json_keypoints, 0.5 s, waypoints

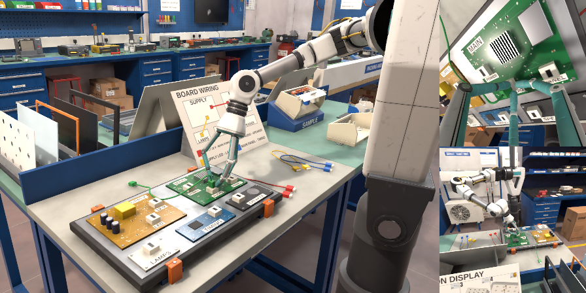R 430 -217 920, 11 39 -92, -97 -17 -18, 12, tips 0 -11 197, 11 6 198, -10 9 199. Base. Camera 58 574 1377, 39 -85 -37, -91 -42 2
{"arm": {"points": [417.0, -262.9, 1030.4, 445.3, -213.9, 923.4, 414.1, -219.3, 917.5], "thumb": [0.0, -11.4, 197.2], "index": [10.9, 6.3, 198.2], "middle": [-10.5, 8.5, 198.5]}, "base": [0.0, 0.0, 0.000]}

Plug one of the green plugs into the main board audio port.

{"arm": {"points": [426.9, -227.7, 1058.8, 453.5, -206.6, 941.3, 407.1, -216.7, 938.6], "thumb": [0.0, -20.3, 200.1], "index": [17.3, 9.8, 200.0], "middle": [-16.8, 9.5, 199.8]}, "base": [0.1, 0.5, 0.000]}
